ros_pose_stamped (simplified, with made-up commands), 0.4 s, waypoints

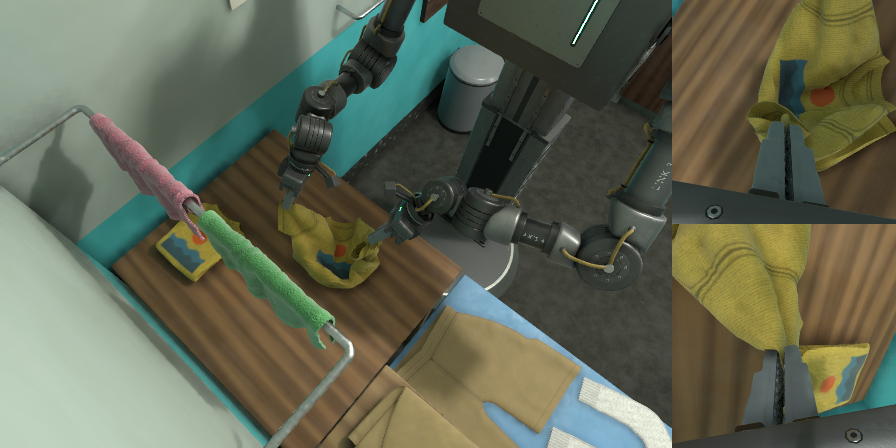R 541 -265 916, 45 -5 -89, 82 40 40, 4. L 473 -45 926, 52 -41 -75, -85 -32 -42, 2. Base. Camera 854 218 1882, -32 -33 -89, -68 73 -2
right_pose: {position: {x: 0.5407, y: -0.2654, z: 0.9158}, orientation: {x: 0.536, y: 0.811, z: 0.107, w: 0.208}}
right_gripper: {position: 0.0039}
left_pose: {position: {x: 0.4727, y: -0.0447, z: 0.9258}, orientation: {x: -0.732, y: 0.582, z: -0.354, w: 0.003}}
left_gripper: {position: 0.0024}
base: {forward: 0.0000, left: 0.0000, turn_left: 0.000}

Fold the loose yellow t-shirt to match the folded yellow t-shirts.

right_pose: {position: {x: 0.5446, y: -0.2709, z: 0.9407}, orientation: {x: 0.571, y: 0.772, z: 0.143, w: 0.240}}
right_gripper: {position: 0.0063}
left_pose: {position: {x: 0.4927, y: -0.0067, z: 0.9492}, orientation: {x: -0.702, y: 0.608, z: -0.367, w: 0.059}}
left_gripper: {position: 0.0002}
base: {forward: 0.0000, left: 0.0000, turn_left: 0.001}
